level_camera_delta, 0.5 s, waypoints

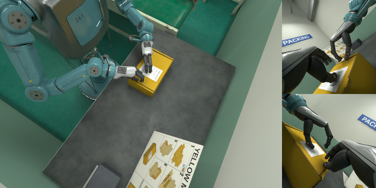R 12 683 319, 53 84 -5, 84 -54 -8, 10, tips 15 35 124, 21 61 125, 4 60 125. L 56 672 369, 9 70 -71, -8 72 69, 39, tips 14 -20 123, 21 -74 125, 4 -74 126. Base. Camera 1581, 4 94 33, 100 -4 0

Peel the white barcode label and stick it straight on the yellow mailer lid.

R501500500500500500507t500493501i500499500m500500500 L477493518501500501516t508516501i500500500m500500500
